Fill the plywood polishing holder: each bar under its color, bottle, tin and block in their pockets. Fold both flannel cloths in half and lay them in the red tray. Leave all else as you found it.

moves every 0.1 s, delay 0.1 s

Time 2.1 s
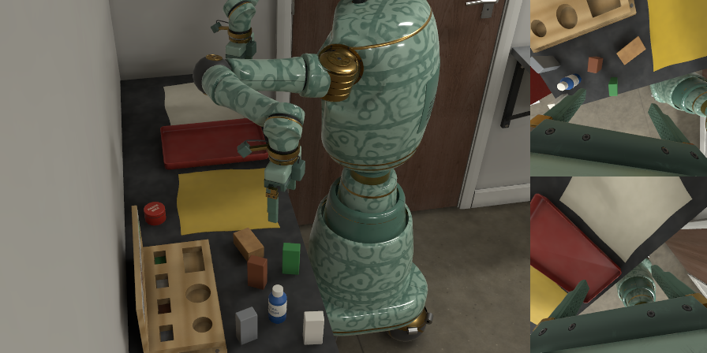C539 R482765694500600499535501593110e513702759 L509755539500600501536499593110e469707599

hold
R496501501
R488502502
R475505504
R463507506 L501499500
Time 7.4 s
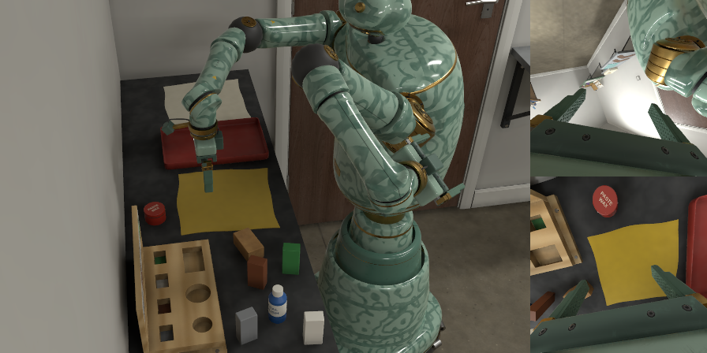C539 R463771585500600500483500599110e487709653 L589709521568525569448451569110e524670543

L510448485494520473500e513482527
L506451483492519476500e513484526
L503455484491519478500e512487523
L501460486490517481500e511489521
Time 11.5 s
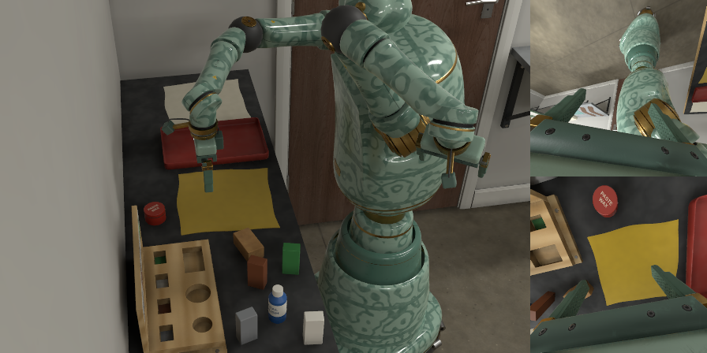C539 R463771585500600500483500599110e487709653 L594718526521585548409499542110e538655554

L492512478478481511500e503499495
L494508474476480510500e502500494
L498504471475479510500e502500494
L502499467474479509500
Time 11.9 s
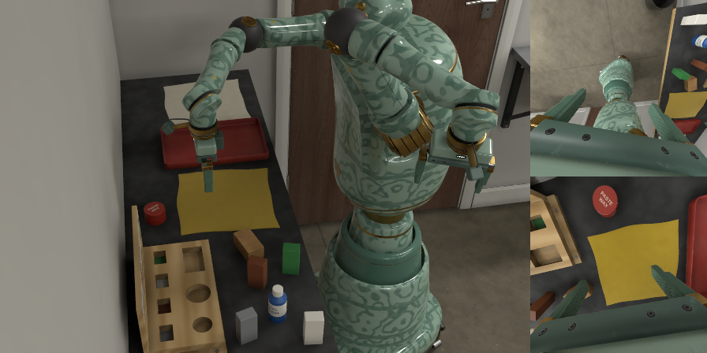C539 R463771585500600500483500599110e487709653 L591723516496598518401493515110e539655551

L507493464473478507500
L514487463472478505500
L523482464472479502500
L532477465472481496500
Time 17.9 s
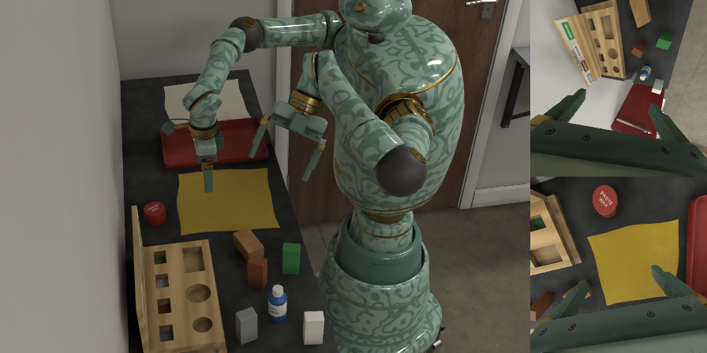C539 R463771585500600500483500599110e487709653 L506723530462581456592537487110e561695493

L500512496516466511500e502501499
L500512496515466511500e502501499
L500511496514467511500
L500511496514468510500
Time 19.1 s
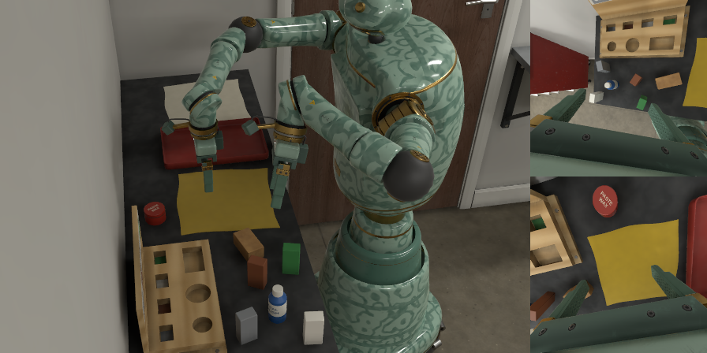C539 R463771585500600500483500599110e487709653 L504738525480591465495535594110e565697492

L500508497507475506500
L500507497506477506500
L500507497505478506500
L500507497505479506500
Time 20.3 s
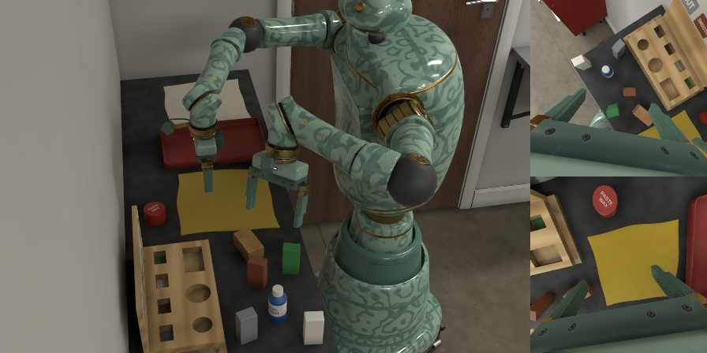C539 R463771585500600500483500599110e487709653 L504748521489595471416507554110e566699491

L501503499502490503500
L501503499501491502500
L500502499501493502500
L500502499501494501500
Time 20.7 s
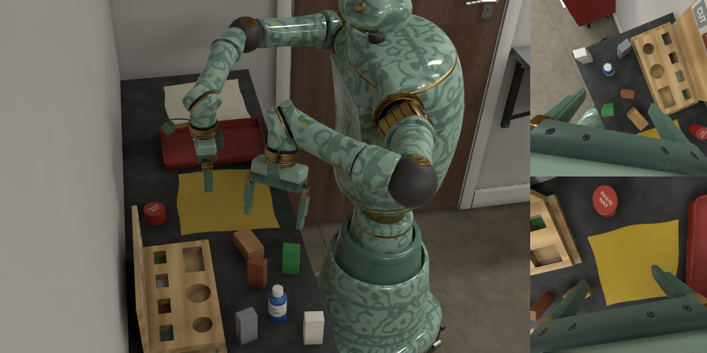C539 R463771585500600500483500599110e487709653 L504749520489595472409502541110e567699491

L501501499501495501500
L501501500501496501500
hold
L500500500500499500500
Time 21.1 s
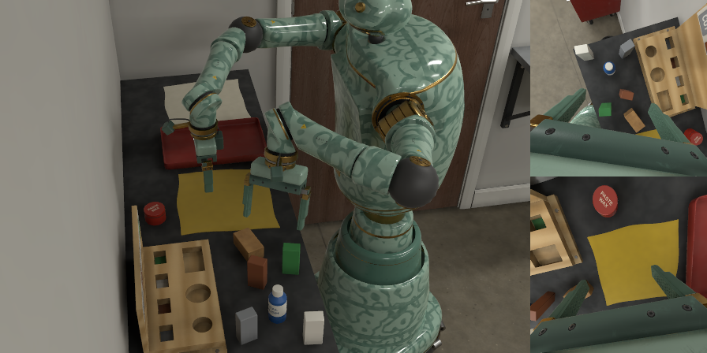C539 R463771585500600500483500599110e487709653 L504750520490596472406500535110e567699490

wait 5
L501499501
hold
hold
R506499501500498501460 L498507501500500500460
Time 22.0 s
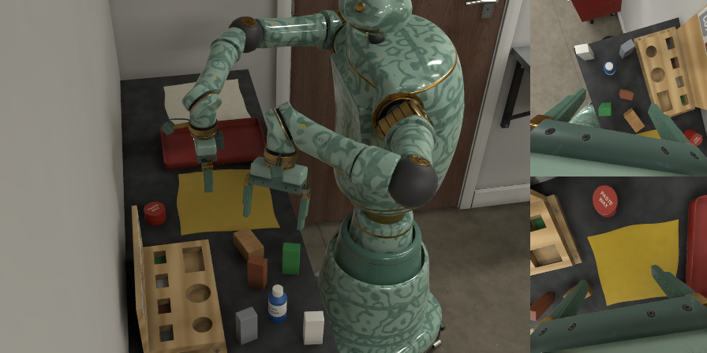C539 R463771585500600500483500599110e487709653 L504750520490596472406500534110e567699490

R513499502500495502460 L494517502500500500460
R522499504499491503460 L487528504500500501469
R530499504498487504487 L483537505
R535499505498485505500 L485542505
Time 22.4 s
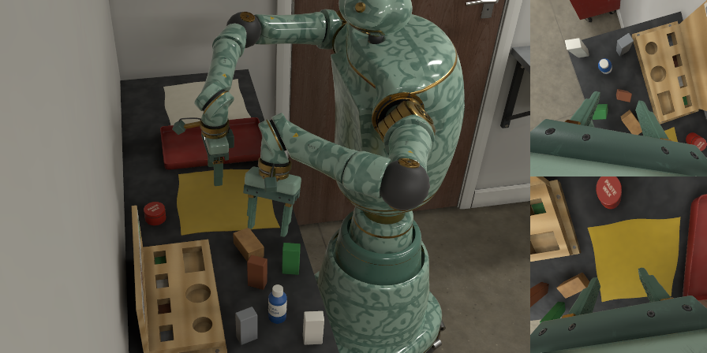C539 R470771586496600499473500596064e486707656 L499760521490596472406500534064e563701491

R537499506498484505500 L489542503
R536499505498484504500 L493534502
R534499504498486503500 L496523502
R525499503499490503500 L499511501
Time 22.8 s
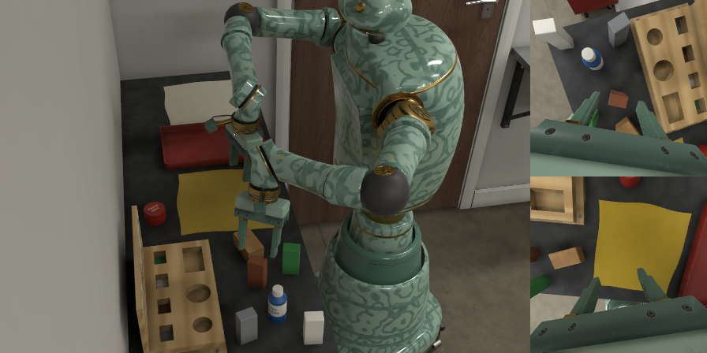C539 R485771589489599494451500587064e484703662 L495776522490596472406500534064e555706492

R517499503500493502500 L501503500500500500500
R509499501
L500499500
R500500500
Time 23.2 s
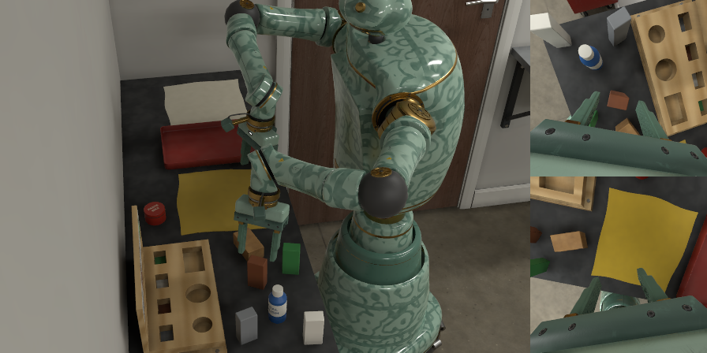C539 R492770589487599492444499583064e485702663 L495778522490596472406500534064e554707492

hold
L501500500
L500506501
L499514501
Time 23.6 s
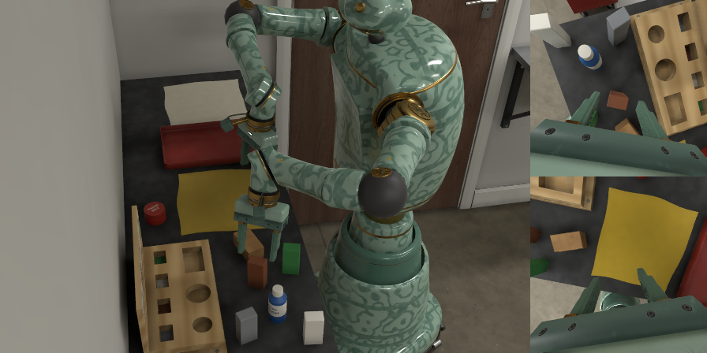C539 R492770589488599492444500583064e485702663 L495778522490596472406500534064e554707492

L499522501
L500526500e495514500
L500523500e495514500
L500517500500499500471
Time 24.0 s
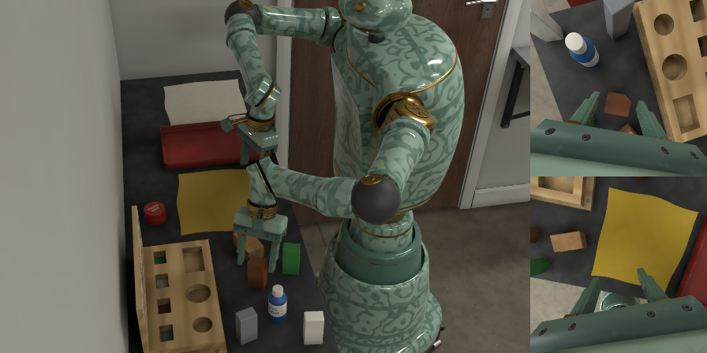C539 R491770589488599492444500583064e485702663 L494788522490596472406500534064e551711492

hold
R500499501499500500500 L500500500500500501500
hold
L501499501
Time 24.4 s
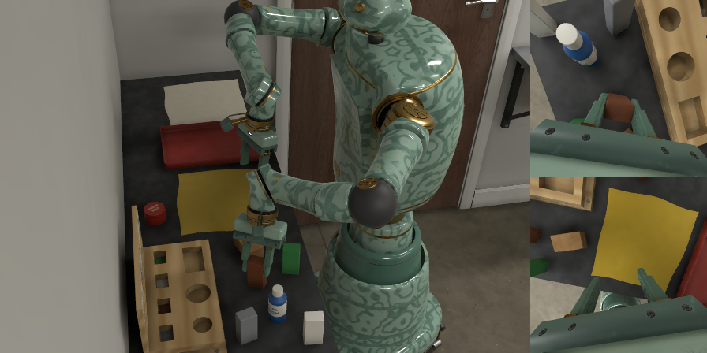C539 R491770590488599491444500583064e484702663 L494792522490595472406500533040e550713492

L500499501500500500494
hold
hold
hold
L501491500
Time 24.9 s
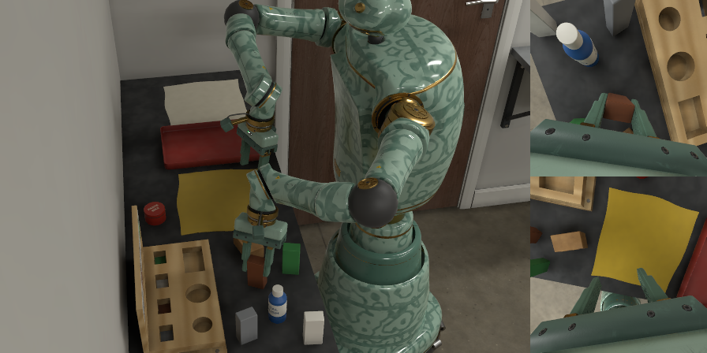C539 R492770590488599491444500583064e484702664 L494791522490595472406500533040e550713492

L499482500500501500500
L491474496500505500500
L482470492500510500500
L475476490499514500500
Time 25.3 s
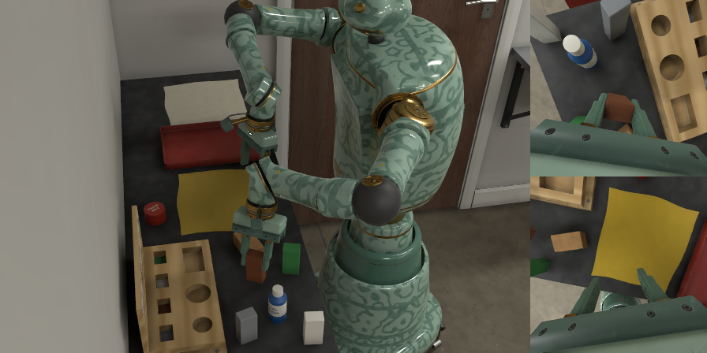C539 R492770590488599491444500583064e484702664 L492785521489596473407500536040e552711492

L473487489499517500500
L472493489500518500500
L473494489500518500500
L474495489500518501500
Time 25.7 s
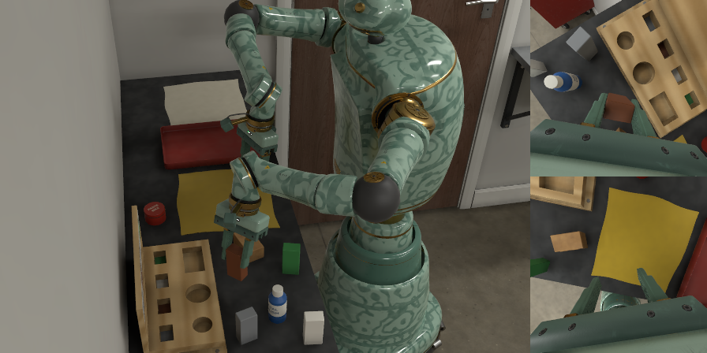C539 R492770590488599491444500583064e484702664 L481778516483596476418500558040e551710492

L474497489500518501500
L474497489500518500500
L474498490500518500500
L474498490500518501500
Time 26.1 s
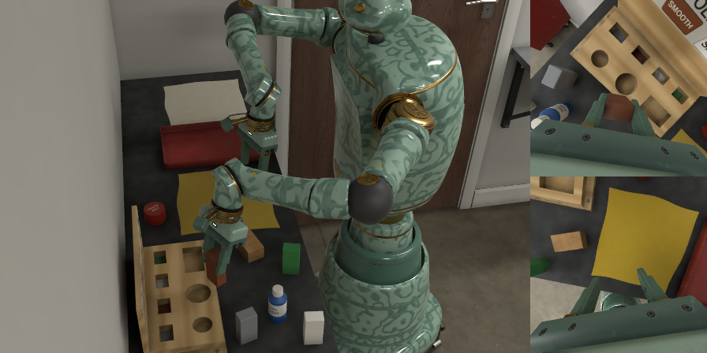C539 R492770590488599491444500583064e484702664 L469777511477596482437500578040e548712493

L473497489499518501500
L472498489499518500500
L470499488500518500500
L466501486500517501500e479504513
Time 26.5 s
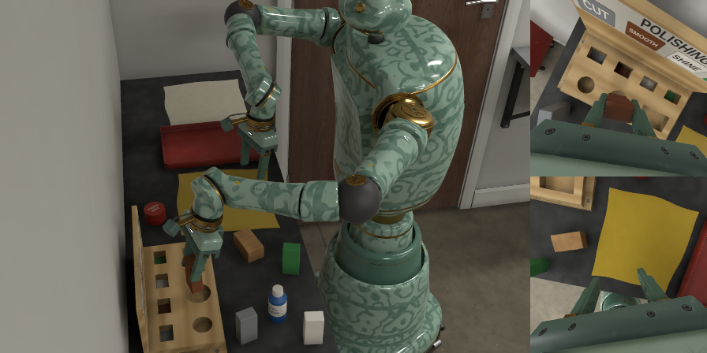C539 R492770590488599491444500583064e484702663 L457776506473596488461500592040e542714496

L466503485500514501500
L475507489499509501500
L486510495499505501500
L495506498
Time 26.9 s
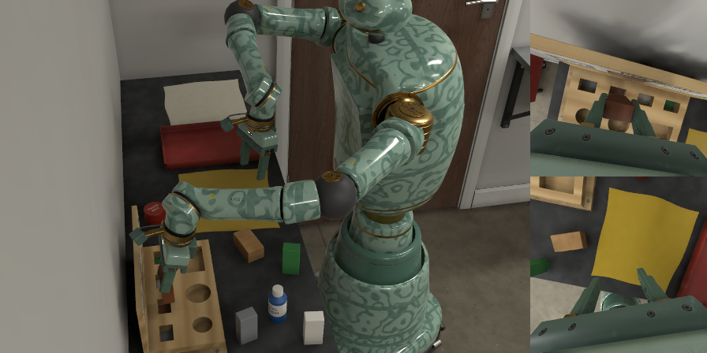C539 R491770590488599491444500583064e484702663 L444778501471596495481500598040e532717502

R501499500
L501499501
hold
hold
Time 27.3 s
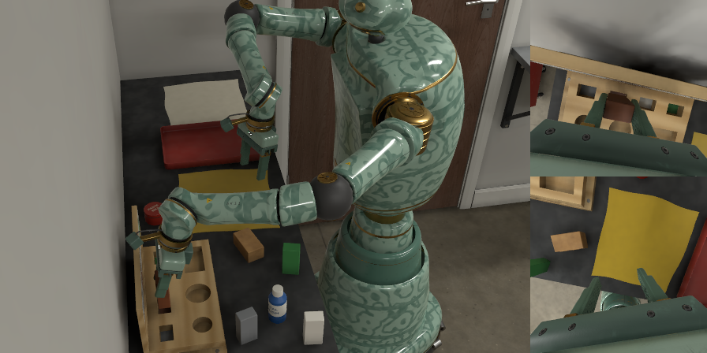C539 R492770589488599491444500583064e485702663 L442780500470595495482500598040e531718503

hold
L499505501
L498511502
L499514503
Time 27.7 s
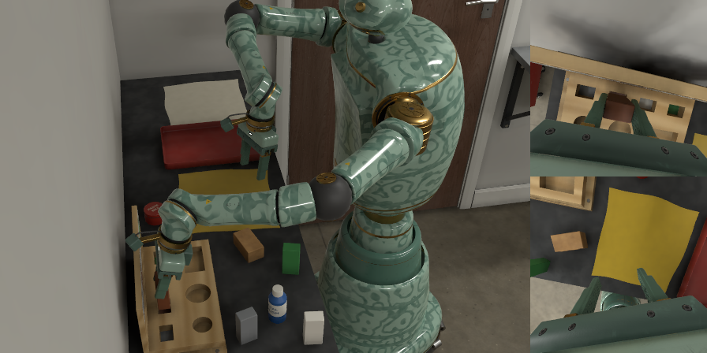C539 R492770590488599491444500583064e485702663 L442782500470595495482500598040e530719503

L500514502
L501512501
L501511500
hold
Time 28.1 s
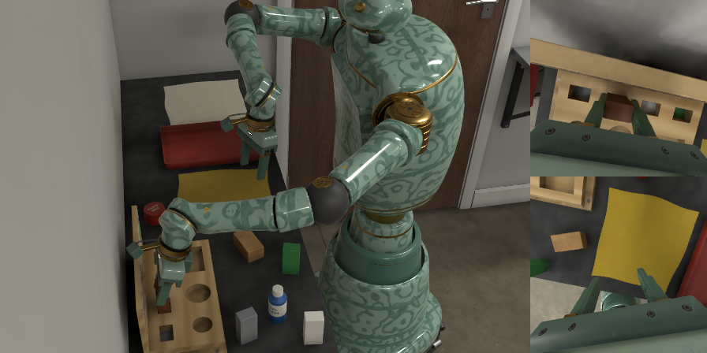C539 R492770589488599491444500583064e485702663 L441788501470595495482500598040e529722504

L501501500
hold
hold
L501501500500500499514
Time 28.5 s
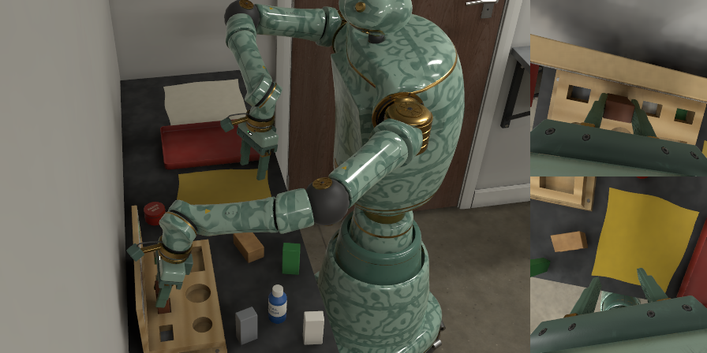C539 R492770590488599491444500583064e485702663 L441789501470595495482500598040e529723504

L500499500
L500491500
L501482501
L501471504
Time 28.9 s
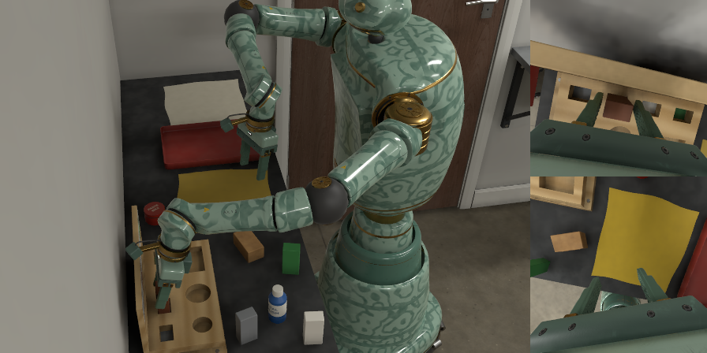C539 R491770589488599491444500583064e485702663 L441787501471595495482500598054e529722504

L499465510500499500524
L496472526
L494484541500500500500e491486509
L493495548e486490513
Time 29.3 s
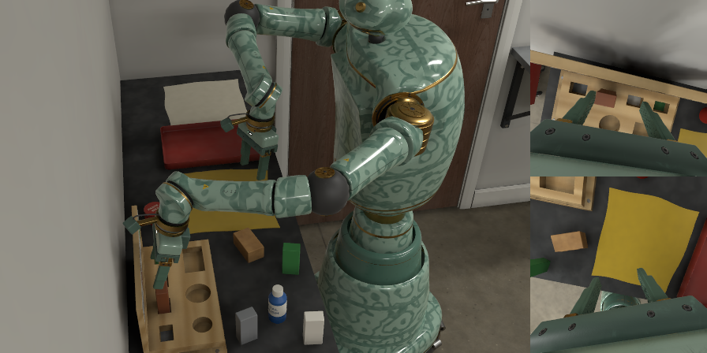C539 R492770589488599491444500583064e485702663 L440775509471595494481500598078e529716504

L492501551e484494516
L492503551
L492504551
L492505550
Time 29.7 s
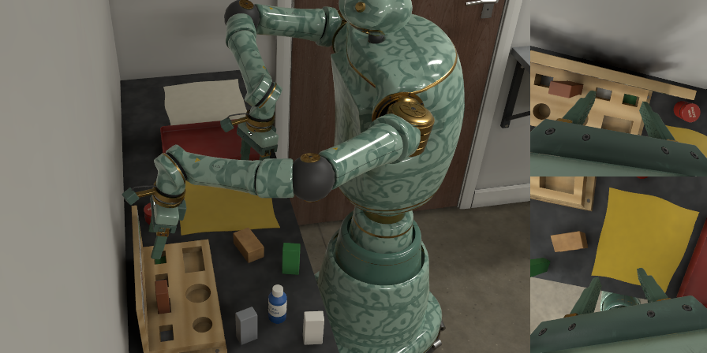C539 R492770589488599491444500583064e485702663 L436775531471595494481500598078e522713511

L493505550
L493504550
L492505550
L492507549500501501500e482501531
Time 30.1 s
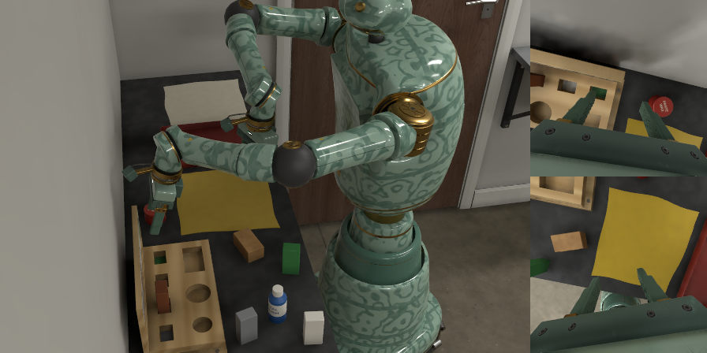C539 R492770589488599491444500583064e485702663 L433777553471596494482500598078e514713522

L493510547e483503532
L493514544e485507533
L494516539
L496514529
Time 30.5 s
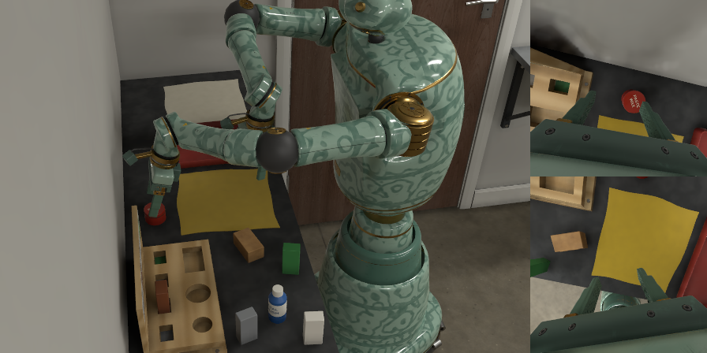C539 R492770590488599491444500583064e485702663 L429783573471595495482500598078e506715536

L498510518
L499505509
hold
hold
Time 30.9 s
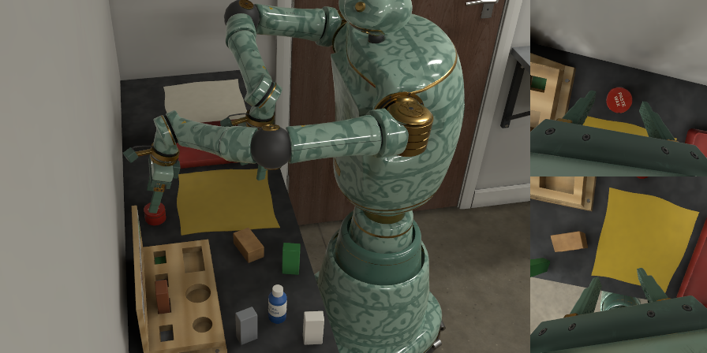C539 R492770590488599491444500583064e485702663 L428787580471595495482500598078e503718544

hold
L500504501
L500510502
L501518504
L501522503
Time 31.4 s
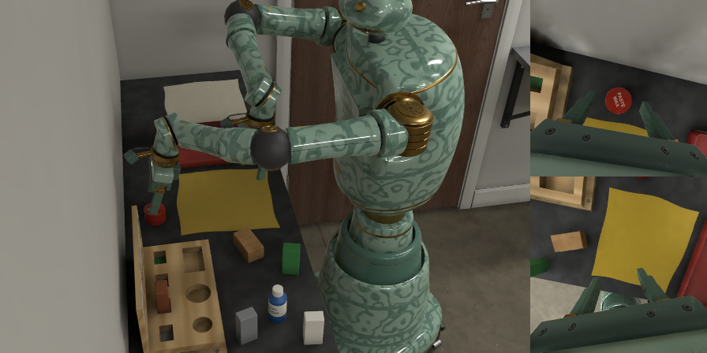C539 R492770590488599491444500583064e485702663 L428789581471595495482500598078e503720544

L500519502
L500513502500500500471
L501506501
hold
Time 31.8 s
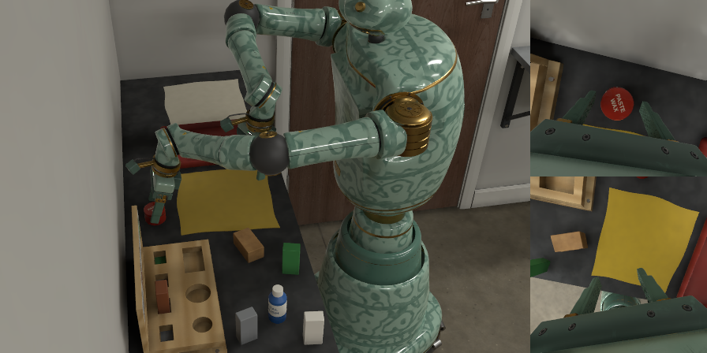C539 R491770590488599491444500583064e485702663 L428798582471595495482500598072e503725546

hold
hold
L500499500500500500494
hold
hold
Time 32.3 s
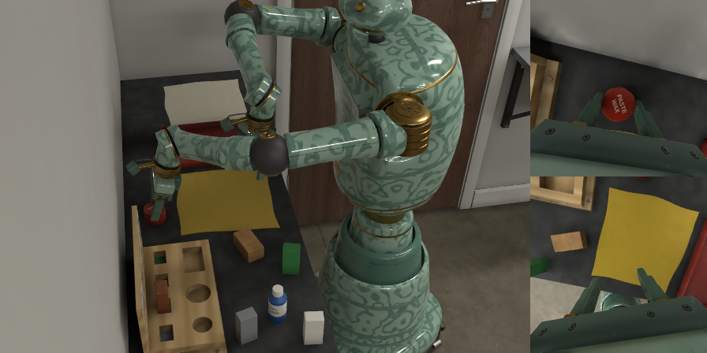C539 R491770590488599491444500583064e485702663 L428798582471595495482500598053e503725546

L501492500
L501483500
L501472501500502500500
L502464502500505500500e500478495
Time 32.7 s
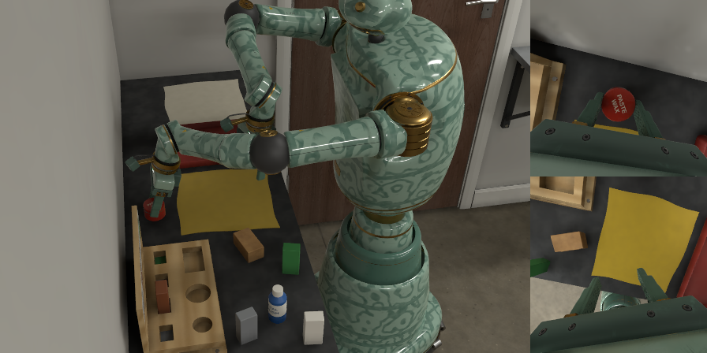C539 R491770590488599491444500583064e485702663 L428793582471595495483500598052e503723546

L503458503500510499500
L504456503500514499500
L503458503500514500500
L503462503500513500500
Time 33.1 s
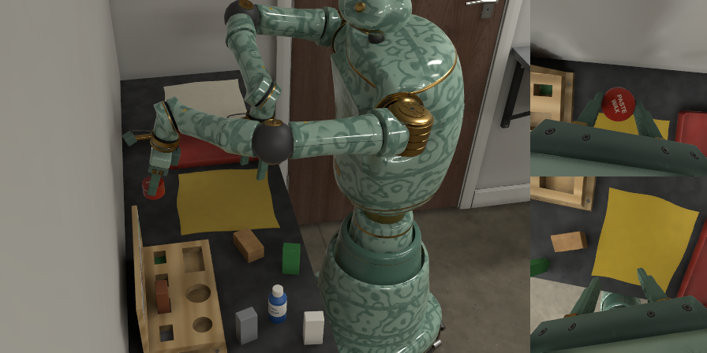C539 R491770590488599491444500583064e484702663 L429775583470596500499500600052e504714542

L503471503500510500500
L502481502500507500500
L501490501
hold
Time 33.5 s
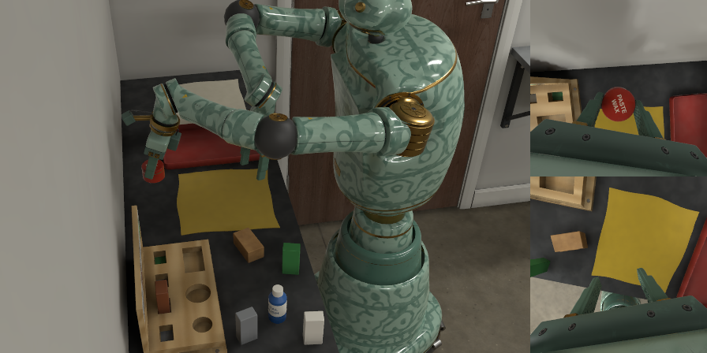C539 R492770590488599491444500583064e484702663 L430764584471595504513500599052e505709540

hold
hold
B500500504
B502502514
B504505530
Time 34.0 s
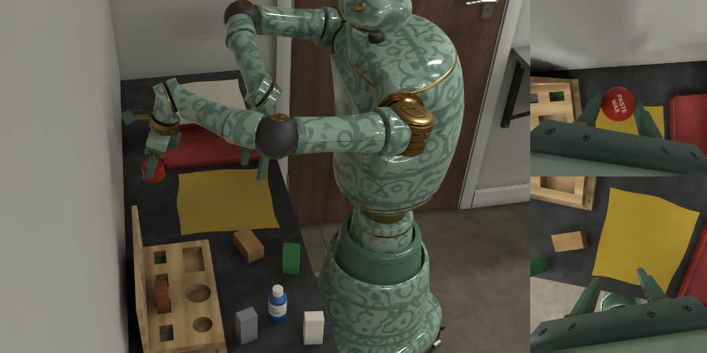C539 R492770589488599491443500582064e484702663 L430764583471596504512500599052e506709540

L500500498500500500500 B506507545
B507508556
L501499500 B508510564
B508511569
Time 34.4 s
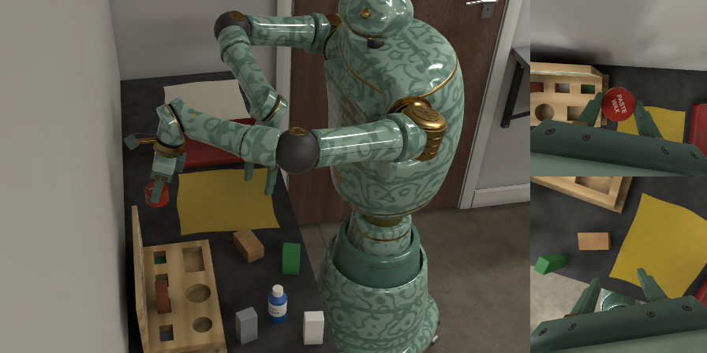C539 R496770571489599490432500573064e479702647 L436764556471596499497500600052e516709527

B508511570
B508510567
B508509560
B506507549
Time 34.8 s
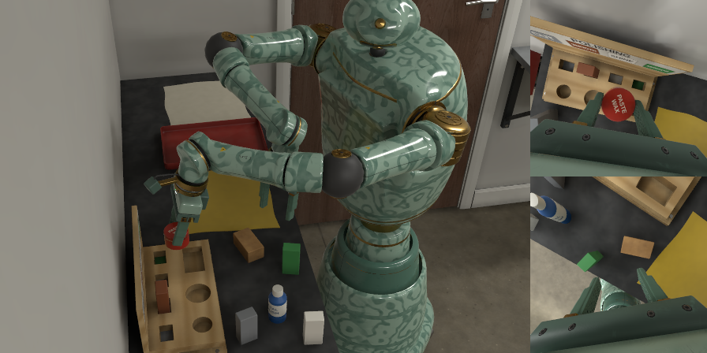C539 R508770548492599488418500557064e475702618 L452764521471596493476500597052e536709509

B504505536
B503503521
hold
hold
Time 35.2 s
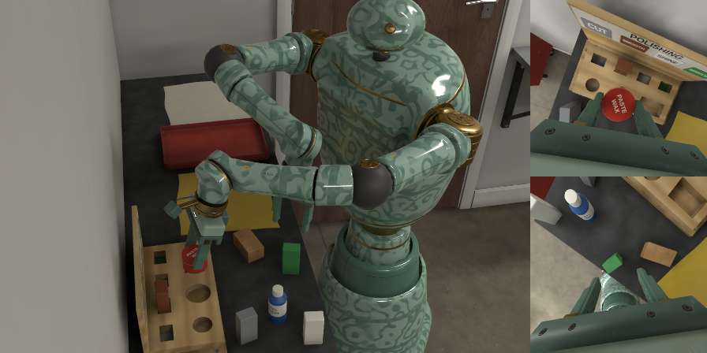C539 R514770539493599487413500549064e475702603 L461764506472595491467500595052e548709501

hold
hold
hold
hold
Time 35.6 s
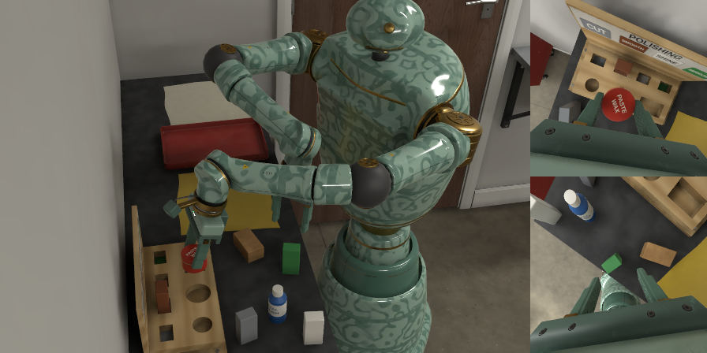C539 R514770539493599487413500549064e475702603 L461764507472596490468500595052e548709501

hold
hold
hold
L500506502500502500500
L500514504500504500500
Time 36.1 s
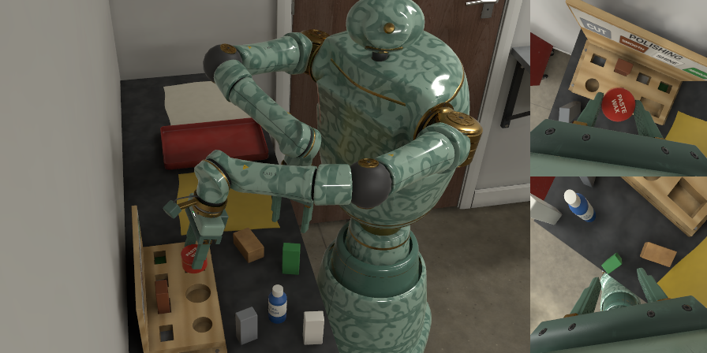C539 R514770539493599487413500549064e475702603 L461764507472596490468500595052e548709501

L500521506500508500500
L501526507500511500500
L501532506500508500500
L500536504500504500500
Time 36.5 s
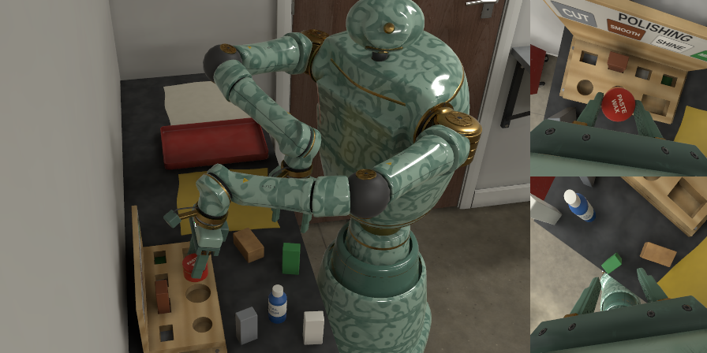C539 R514770539493599487413500549064e475702603 L461775509471596494480500598052e548714500

L500530503
L501519502
L501509501
hold
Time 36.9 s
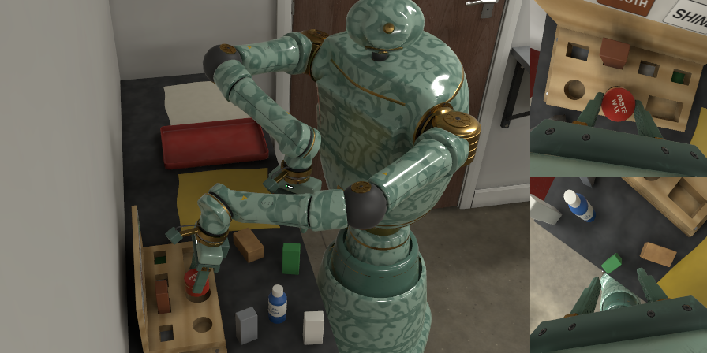C539 R514770539493599487413500549064e475702603 L461787510471596495482500598052e547722500

hold
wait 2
L501504500
L501510500
L501513500
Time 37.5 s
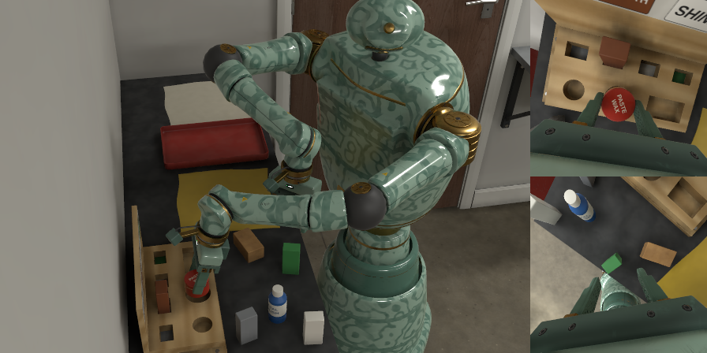C539 R514770539493599487413500549064e475702603 L461788510471596495482500598052e547723500

L501512500
L500511501
L500510501
L501506501
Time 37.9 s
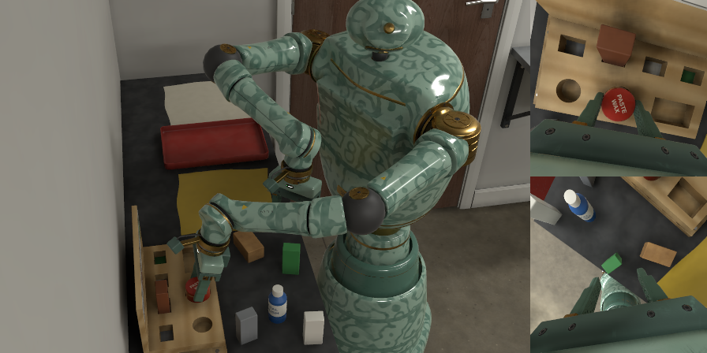C539 R514770539493599487413500549064e475702603 L461793510471596495482500598052e547726501

hold
hold
L500500500
hold
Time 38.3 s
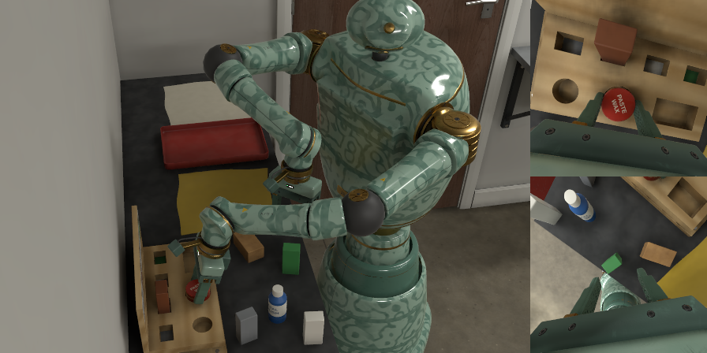C539 R514770539493599487413500549064e475702603 L461795510471596495482500598052e547727501

hold
R500501499499498500500 L500500500500500500515
R501502497498494501500 L500498500
R501502496497490502500 L501491500
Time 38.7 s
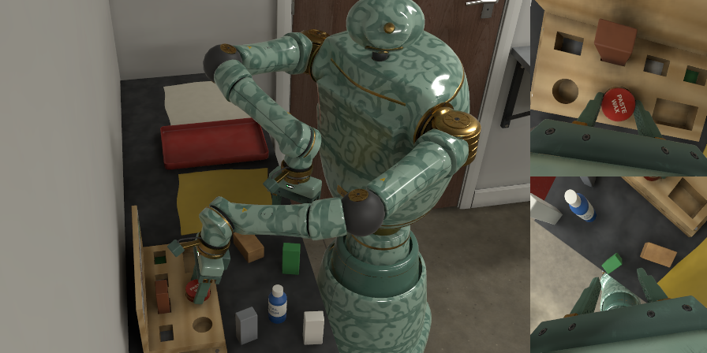C539 R514771539493599486412501548064e475702603 L461795510471596495482500598054e547727501

R501501495496487502500 L502481500e502485497
R501501494495485502500 L507469498499498500500
R502501493495484502500 L514461495500495500496
R502505493495485501500 L525463490500490500500
